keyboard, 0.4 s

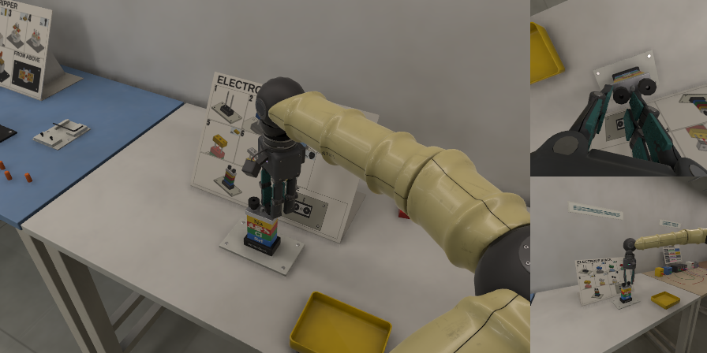R 29 601 639, 0 100 0, -44 0 90, 31. Base. Camera 744, 0 64 77, 100 -1 0

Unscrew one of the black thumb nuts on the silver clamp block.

> d2 r1 s9 e32
